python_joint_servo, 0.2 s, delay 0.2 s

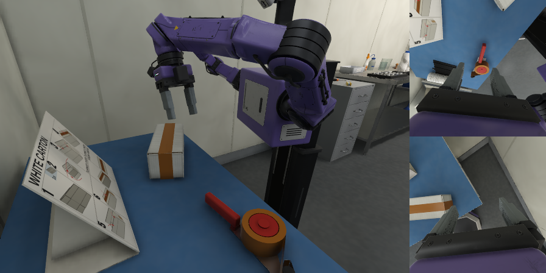R joints 122 80 97 113 -30 -137 -89, 436 -380 322, 34 -3 -94, -9 -100 0, 94. L joints 135 35 66 94 0 -147 -135, 454 210 291, -14 31 -94, -91 -42 0, 60. Torso joints 648. Base. Camera 531 757 473, -23 -88 -42, -97 24 1
right.servo_j([2.122, 1.400, 1.701, 1.967, -0.529, -2.399, -1.561])
right.gripper.move(0.094)
left.servo_j([2.355, 0.613, 1.153, 1.634, -0.001, -2.566, -2.361])
left.gripper.move(0.060)
torso.move(0.648)
base.move(0.000, 0.000, 0.000)

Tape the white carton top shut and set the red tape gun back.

finish()
